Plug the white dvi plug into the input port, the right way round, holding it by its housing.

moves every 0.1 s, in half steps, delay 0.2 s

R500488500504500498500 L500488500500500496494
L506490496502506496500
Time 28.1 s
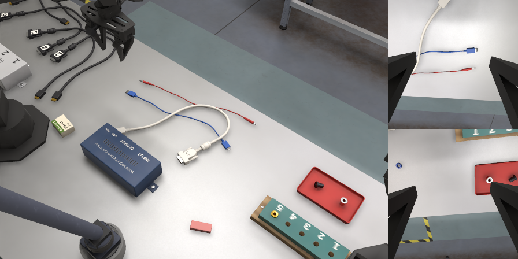C552 R601663334499600499423500564066 L449661439498600500424499565066

L512492490502516494500
L527498477502540494500
R502488500 L545504461504566492500
L566514444504594490500
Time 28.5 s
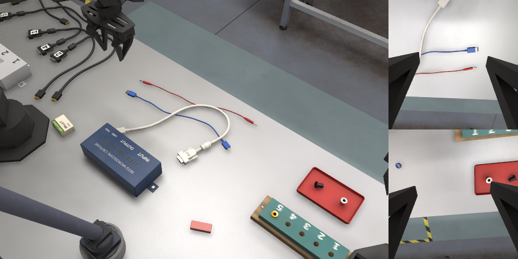C552 R600663334499600499423500564066 L450661439499600500429499570060

L584520429504618488500
L595528419504634486500
L601532415503640484500
L603536415499642484500
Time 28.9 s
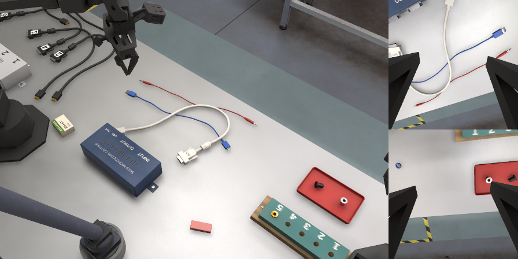C552 R600663334499600499423500564066 L460667429502600501482499598060

L605538415496642486500
L603542417494642488500
L597544417492642488500
L589550419490642490500
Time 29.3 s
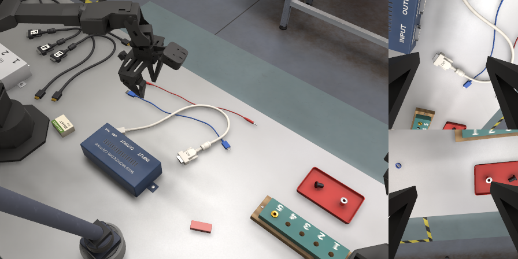C552 R600663334499600499423500564066 L475675416506600496559500580060

L582558423490642492500
L578568426488642494500
L572576428488642496500
L564580438490636498500
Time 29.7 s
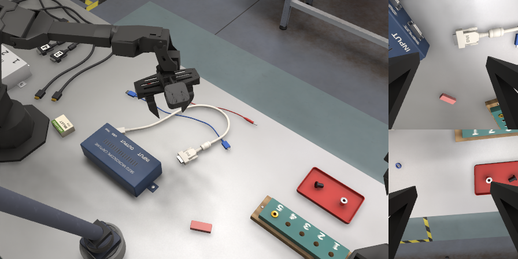C552 R600663334499600499423500564066 L488687405501599488599501511060

L554580448492628500500
L539574461494612500500
L525564475494594502500
L514546486496572500500
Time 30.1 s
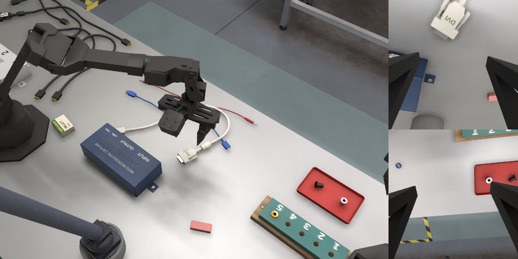C552 R600663334499600499423500564066 L496703397488598487580502441060

L512526492498550498500
L510508494498530496500
hold
hold
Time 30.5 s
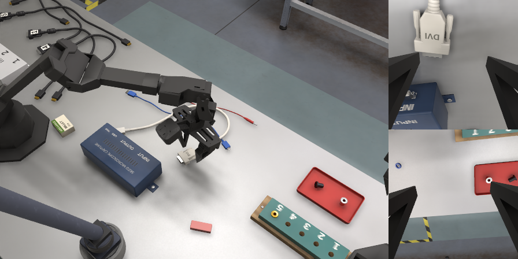C552 R600663334499600499423500564066 L497712396482598490557502418060

hold
L508480494498504494494
L504476504498502494500
L498474514
L487480526
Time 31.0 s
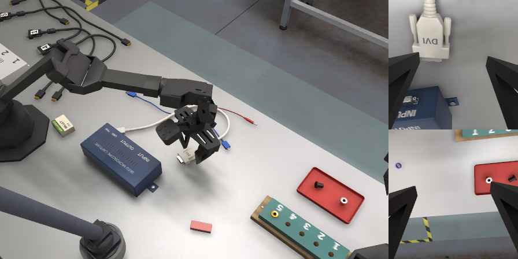C552 R600663334499600499423500564066 L497712396481598490555502416055

L483482533496500494500
L485488532496500492500
L489502520494500492500
L494512504496502494500
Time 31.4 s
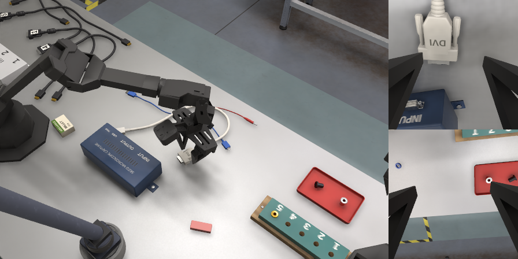C552 R600663334499600499423500564066 L495715398480597490554503416054

L496516492496504496500
L500504490
hold
L500492490500502498500
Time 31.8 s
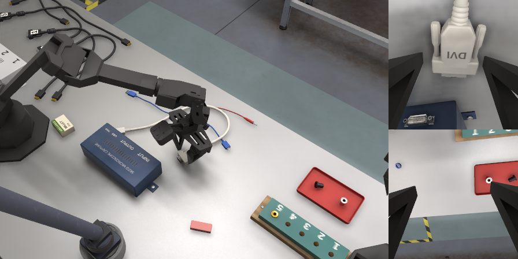C552 R600663334499600499423500564066 L492720401480597489554502416054

hold
hold
L504488492502502500493
L506486494502500500500
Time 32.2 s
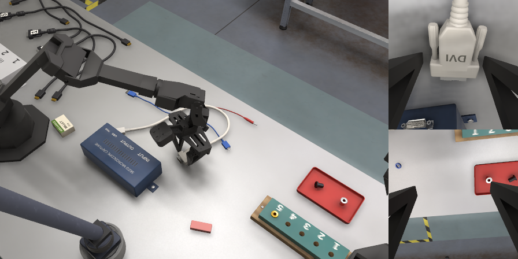C552 R600663334499600499423500564066 L492721400480597489553501415054

L508486492502500500460
L510484490500500496460
L508486492500500496460
hold
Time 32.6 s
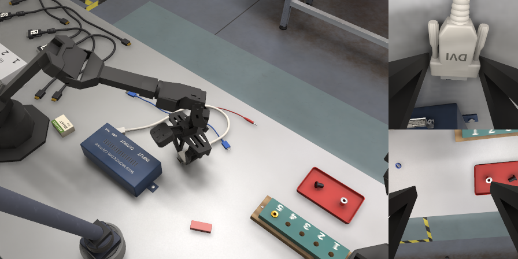C552 R600663334499600499423500564066 L492721400478597490553503415039

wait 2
L510466494502500494500
L510448494504500492500
L510426494508500492500
L508406494510500490500
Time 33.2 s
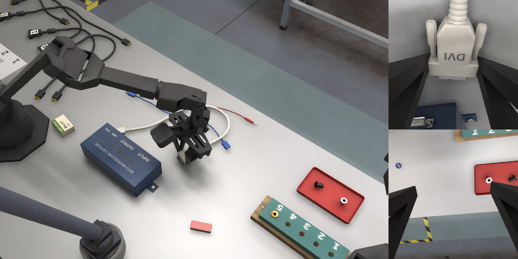C552 R600663334499600499423500564066 L492721400477597491553505415039

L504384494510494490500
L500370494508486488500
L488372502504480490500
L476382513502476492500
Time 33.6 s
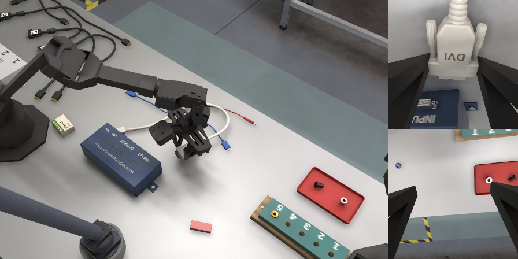C552 R600663334499600499423500564066 L490713400475597496555511417039

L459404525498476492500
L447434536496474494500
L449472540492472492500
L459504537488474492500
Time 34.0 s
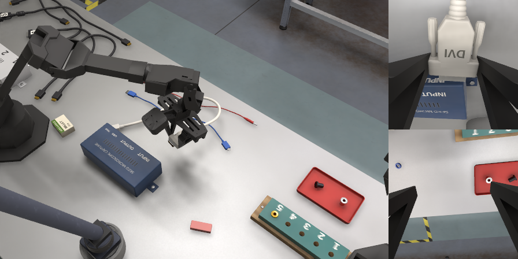C552 R600663334499600499423500564066 L484702402476597494565512425039

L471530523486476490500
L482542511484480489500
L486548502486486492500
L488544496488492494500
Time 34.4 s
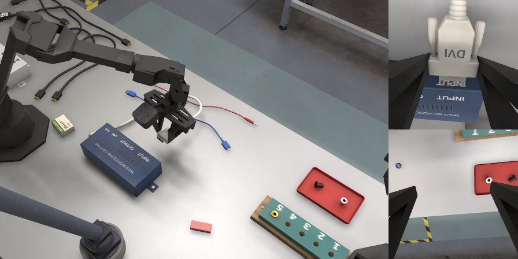C552 R600663334499600499423500564066 L478709407478596486574507433039

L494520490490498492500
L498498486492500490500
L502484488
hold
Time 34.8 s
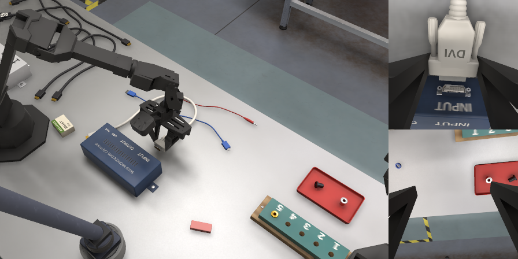C552 R600663334499600499423500564066 L476717406480596480576502435039

hold
hold
L502474492502500492500
L500474490506500490500
L498474486510500486500
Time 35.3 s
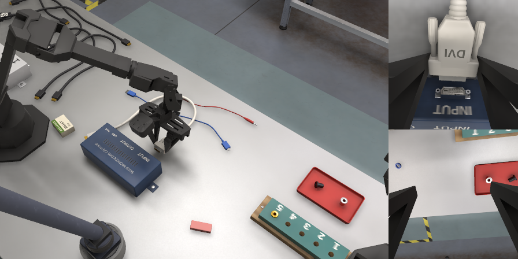C552 R600663334499600499423500564066 L476717405481596480576502435039

L497472480515500484500
L497472478517502483500
L497472476517502481500
L499472480515502482500
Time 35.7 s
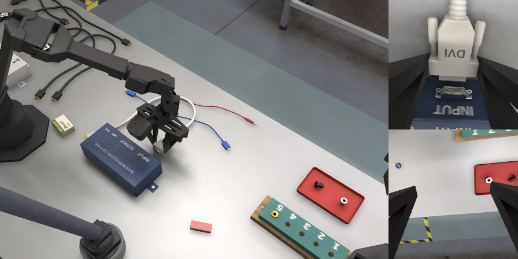C552 R600663334499600499423500564066 L475717405484598485577503436039

L501472484511500484500
hold
hold
hold
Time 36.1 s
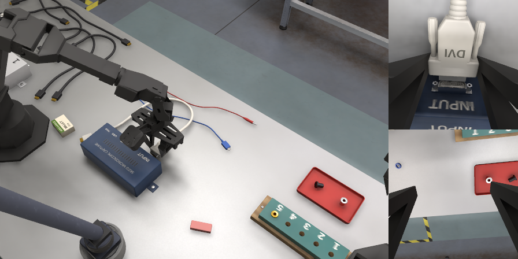C552 R600663334499600499423500564066 L473717402489599493576504435039

L506470492498502490500
L504470488496502488500
L501470484
L499472480
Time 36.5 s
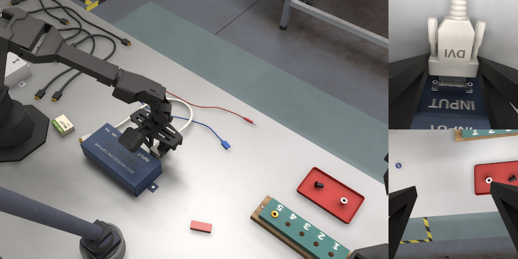C552 R600663334499600499423500564066 L473717402490599494576504435039

L495472474496502494500
L487476466496502496500
L476478445494506500500
L466480425492510502500
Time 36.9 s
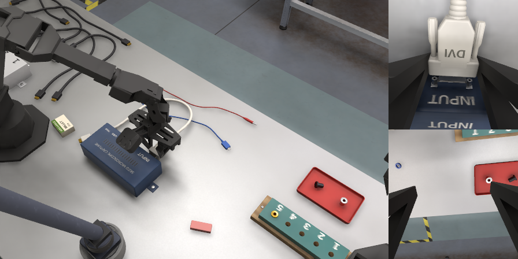C552 R600663334499600499423500564066 L473717401492599493576502435039

L457482411492514504500
L449484396490518506500
L444486386488522508500
L440486380488526510500
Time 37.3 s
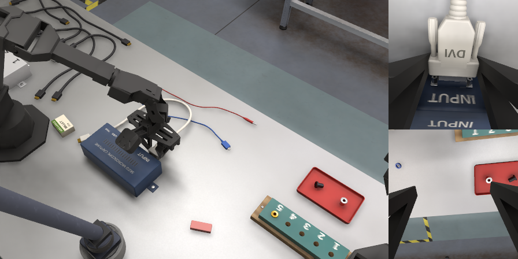C552 R600663334499600499423500564066 L472717401493600493577501436039

L438486376488526512500
L438486374488524512500
L438486374488522512500
hold
hold
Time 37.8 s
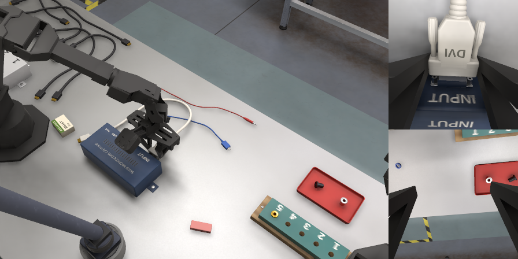C552 R600663334499600499423500564066 L472717400493599493577501436039

hold
L461490413492514506500
L476492439496510504500
L487490468498506500500
L498488492500502498500
L506486512502498496500
L511484528504496494500
L513484530
hold
L513484532
hold
L513484530504496494510
L507486516
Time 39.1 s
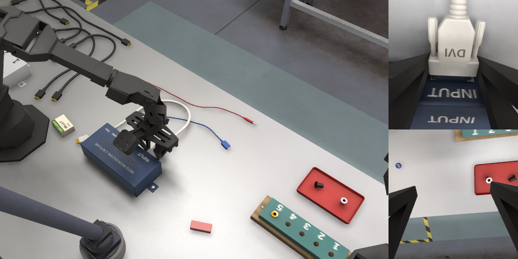C552 R600663334499600499423500564066 L472717399493599493576501435039

L504488498500498496509
L501486482
L501482482498502498506
L502472488
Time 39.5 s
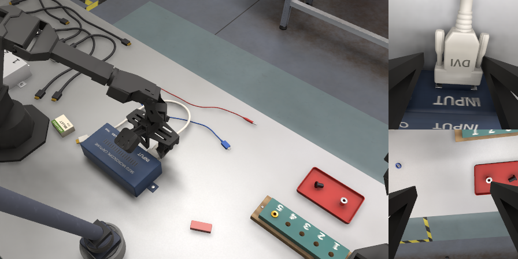C552 R600663334499600499423500564066 L472717402493600494577502436052

L508454496498500496506
L518426503498500494500
L530396507
L536374513
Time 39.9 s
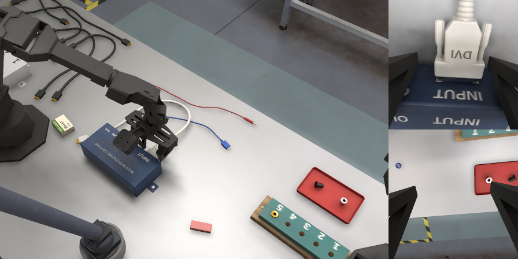C552 R600663334499600499423500564066 L471717400491599494576503435064

L535368519
L529384521
L523404517
L518428511
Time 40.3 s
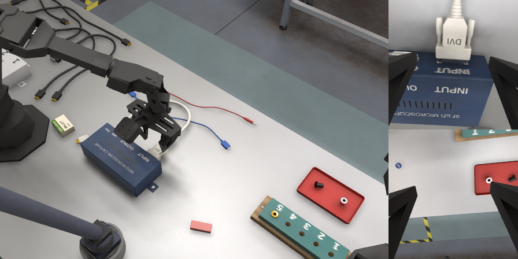C552 R600663334499600499423500564066 L474703402490599494576504435064

L514446506
hold
hold
hold
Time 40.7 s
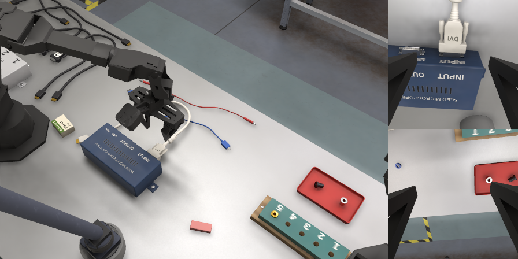C552 R600663334499600499423500564066 L475698403490599494576504435064

hold
hold
hold
hold
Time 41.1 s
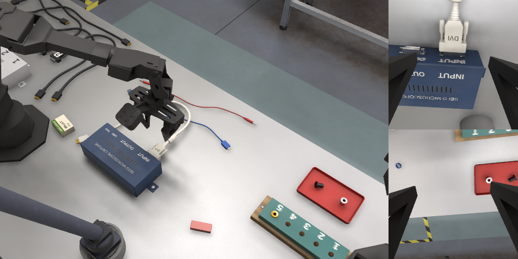C552 R600663334499600499423500564066 L475698403490599494576504435064

hold
hold
hold
hold
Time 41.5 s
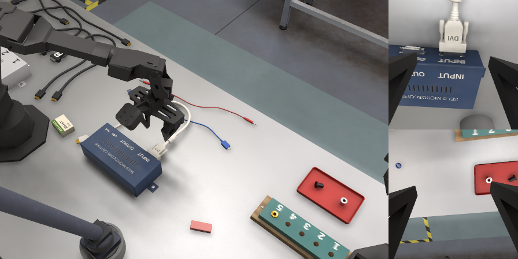C552 R600663334499600499423500564066 L475697403490599494576504435064

done
